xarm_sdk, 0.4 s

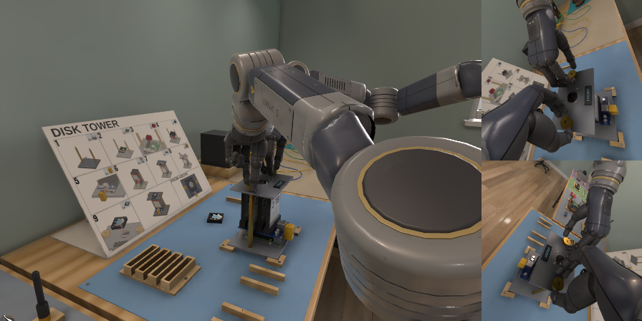R 541 -61 165, -1 -1 -100, 16 99 -1, 29, tips 15 24 124, 23 68 125, 6 69 125, -10 40 66, -22 40 59. L 544 54 165, 0 0 -100, -51 86 0, 29, tips 15 -25 124, 24 -69 125, 7 -69 125, -10 -40 66, -21 -39 60. Base. Camera 339 552 362, 41 -87 -27, -90 -43 2
right.set_servo_cartesian([540.5, -61.1, 165.5, -179.6, -0.2, 170.8])
right.set_gripper_position(258)
right.move_thumb(14.7, 24.5, 124.2)
right.move_index(23.4, 68.5, 125.2)
right.move_middle(6.1, 68.8, 125.4)
right.move_ring(-10.1, 40.4, 66.0)
right.move_little(-21.8, 39.5, 59.2)
left.set_servo_cartesian([544.5, 53.9, 165.4, 180.0, -0.2, -149.0])
left.set_gripper_position(253)
left.move_thumb(14.9, -25.2, 124.2)
left.move_index(24.1, -68.8, 125.1)
left.move_middle(6.5, -68.8, 125.3)
left.move_ring(-10.0, -40.2, 65.9)
left.move_little(-21.0, -38.9, 59.9)
base.move(0.0, 0.0, 0.0)

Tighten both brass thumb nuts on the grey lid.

right.set_servo_cartesian([541.0, -61.7, 162.1, -179.6, -0.3, 174.0])
right.set_gripper_position(255)
right.move_thumb(14.9, 24.8, 123.9)
right.move_middle(6.1, 68.8, 125.3)
right.move_ring(-10.2, 40.4, 65.2)
right.move_little(-21.8, 39.6, 59.3)
left.set_servo_cartesian([543.3, 53.7, 162.2, 180.0, -0.3, -145.5])
left.move_thumb(14.7, -25.0, 124.2)
left.move_index(24.1, -68.9, 125.1)
left.move_middle(6.5, -68.4, 125.3)
left.move_ring(-10.1, -40.1, 65.0)
left.move_little(-20.6, -38.9, 60.1)
